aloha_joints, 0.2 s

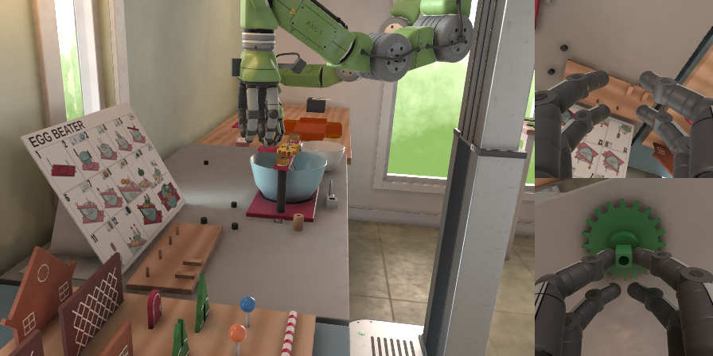R joints 21 15 26 47 146 107 -41, 533 -375 868, 0 0 -100, -97 24 0, 11, tips 18 -13 147, 18 14 148, -18 11 147, -18 -11 147. L joints 37 -3 67 54 105 165 1, 437 467 1086, 0 0 -100, -41 91 0, 27, tips 19 21 147, 18 -21 147, -18 -21 147, -18 21 147. Torso joints 846. Base. Camera 289 1304 1269, 14 -94 -31, -99 -16 3
[0.651, -0.049, 1.176, 0.942, 1.830, 2.881, 0.026, 0.21, 0.019, 0.021, 0.147, 0.018, -0.021, 0.147, -0.018, -0.021, 0.147, -0.018, 0.021, 0.147, 0.375, 0.258, 0.461, 0.816, 2.551, 1.861, -0.721, 0.09, 0.018, -0.013, 0.147, 0.018, 0.014, 0.148, -0.018, 0.011, 0.147, -0.018, -0.011, 0.147, 0.846, 0.000, 0.000, 0.000]

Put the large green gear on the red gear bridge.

[0.651, -0.049, 1.176, 0.942, 1.830, 2.881, 0.026, 0.21, 0.019, 0.021, 0.147, 0.018, -0.021, 0.147, -0.018, -0.022, 0.147, -0.018, 0.021, 0.147, 0.375, 0.258, 0.461, 0.816, 2.551, 1.860, -0.721, 0.09, 0.018, -0.014, 0.146, 0.018, 0.013, 0.147, -0.018, 0.006, 0.147, -0.018, -0.006, 0.147, 0.846, 0.000, 0.000, 0.000]
